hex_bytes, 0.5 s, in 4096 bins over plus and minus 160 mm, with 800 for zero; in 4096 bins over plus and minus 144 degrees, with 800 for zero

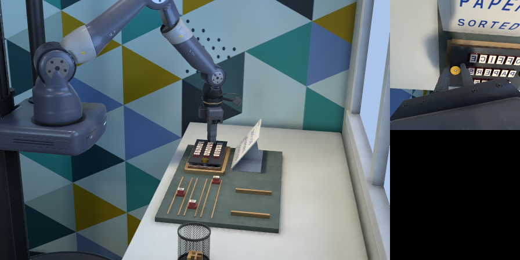R 68 722 1815, 0 100 0, 20 0 -98, 28. Base. Camera 785, 1 36 93, 100 -2 0

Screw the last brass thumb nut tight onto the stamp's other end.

7FC8037FB8028034A7BE0800800800
